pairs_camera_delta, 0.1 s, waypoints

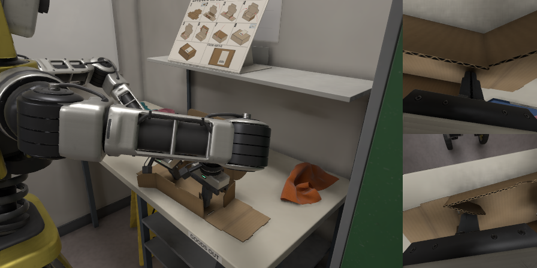R 13 207 866, -10 88 46, -69 -40 60, 0. L -90 149 1023, 31 71 63, -70 -28 66, 2. Base. Camera 550, 0 -92 -39

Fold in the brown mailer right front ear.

R: position x=-25 y=+1 z=+0 rotation rx=-0.6 ry=-0.2 rz=+0.4 grip=+1 | L: position x=-1 y=+7 z=+3 rotation rx=-0.6 ry=+0.1 rz=+0.8 grip=-2 | base forward=+0 left=+0 turn_left=+0.0
